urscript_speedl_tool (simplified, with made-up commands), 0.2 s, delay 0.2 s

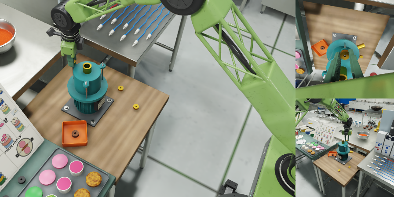R -179 957 901, 0 100 0, 8 0 100, 23. Base. Camera 1190, 10 78 62, 99 -12 0

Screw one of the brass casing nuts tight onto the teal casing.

speedl(in_tool([0.000, 0.000, 0.000, 0.00, 0.00, 0.00]), a=5)
rq_move(167)
set_base([0.000, 0.000, 0.00])
